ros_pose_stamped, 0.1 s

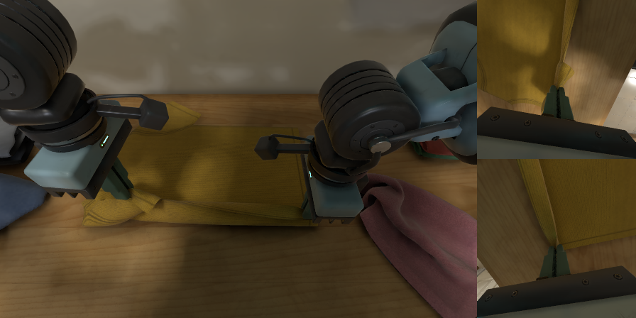R 386 -119 49, -1 -1 -100, 100 -3 -1, 4. L 392 172 107, 0 0 -100, -100 8 0, 3. Base. Head 0 52. Camera 220 0 397, 62 0 -79, 0 -100 0
right_pose: {position: {x: 0.3857, y: -0.1190, z: 0.0494}, orientation: {x: 0.718, y: 0.696, z: -0.005, w: 0.001}}
right_gripper: {position: 0.0036}
left_pose: {position: {x: 0.3916, y: 0.1720, z: 0.1074}, orientation: {x: -0.678, y: 0.735, z: 0.001, w: 0.001}}
left_gripper: {position: 0.0032}
base: {forward: 0.0000, left: 0.0000, turn_left: 0.000}
head: {pan: -0.002, tilt: 0.907}

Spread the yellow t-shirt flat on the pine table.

right_pose: {position: {x: 0.3932, y: -0.1197, z: 0.0453}, orientation: {x: 0.718, y: 0.696, z: -0.003, w: 0.001}}
right_gripper: {position: 0.0005}
left_pose: {position: {x: 0.4181, y: 0.1716, z: 0.1002}, orientation: {x: -0.631, y: 0.776, z: -0.005, w: -0.001}}
left_gripper: {position: 0.0014}
base: {forward: -0.0001, left: 0.0001, turn_left: 0.000}
